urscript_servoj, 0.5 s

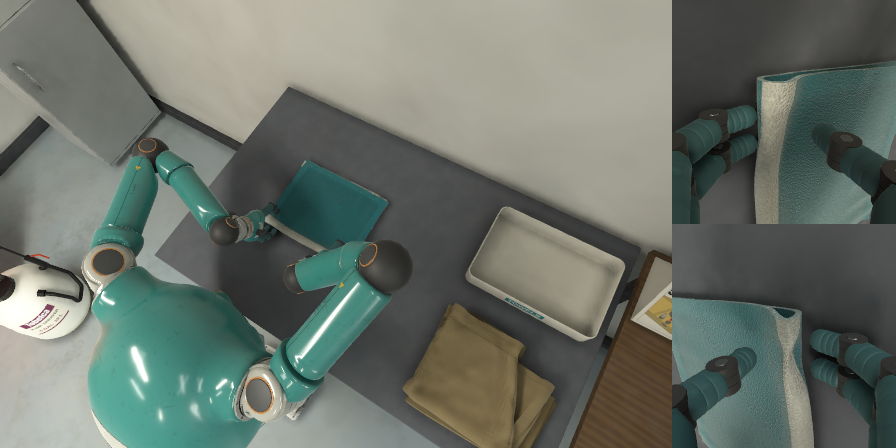R joints 142 50 -130 143 45 -65 -42, 426 -128 32, 55 -1 -83, -83 1 -55, 38, tips 0 -29 145, 12 26 146, -12 27 146. L joints 98 54 -79 141 -135 97 108, 427 98 31, 55 0 -83, 83 -1 55, 39, tips 0 29 145, 12 -27 146, -12 -27 147. Torso joints 392. Base. Camera 164 -422 1170, 28 28 -92, 53 -84 -10
servoj([2.4844, 0.8661, -2.2637, 2.5039, 0.7772, -1.1260, -0.7384]) # right
rq_move(178) # right
set_thumb([0.000, -0.029, 0.145]) # right
set_index([0.012, 0.026, 0.146]) # right
set_middle([-0.012, 0.027, 0.146]) # right
servoj([1.7100, 0.9504, -1.3867, 2.4666, -2.3511, 1.6877, 1.8812]) # left
rq_move(176) # left
set_thumb([0.000, 0.029, 0.145]) # left
set_index([0.012, -0.027, 0.146]) # left
set_middle([-0.012, -0.027, 0.147]) # left
set_torso([0.392])
set_base([0.000, 0.000, 0.0000])

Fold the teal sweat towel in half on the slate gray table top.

servoj([2.6031, 0.8025, -2.3561, 2.5074, 0.8358, -0.9754, -0.6869]) # right
rq_move(163) # right
set_thumb([0.000, -0.032, 0.145]) # right
set_index([0.012, 0.031, 0.146]) # right
set_middle([-0.012, 0.031, 0.146]) # right
servoj([1.7249, 0.9598, -1.3662, 2.4714, -2.2461, 1.6657, 1.8840]) # left
rq_move(162) # left
set_thumb([0.000, 0.032, 0.145]) # left
set_index([0.012, -0.031, 0.146]) # left
set_middle([-0.012, -0.031, 0.147]) # left
